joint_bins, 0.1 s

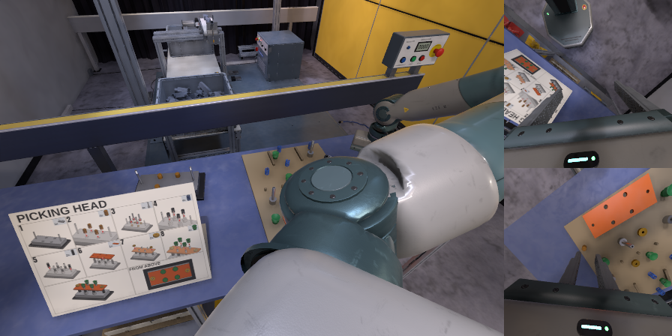R joints 68 136 -110 110 -85 52 -122, 15 -722 139, 0 1 -100, 100 2 0, 35. L joints 85 35 -63 119 -81 113 -95, 498 155 367, 0 0 -100, 0 100 0, 128. Torso joints 811. Base. Head -62 45. Camera 90 -74 719, 33 -63 -70, -89 -46 0

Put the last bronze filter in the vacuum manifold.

129 128 126 128 127 126 129 69 128 128 128 128 128 128 128 255 128 128 128 128 128 128
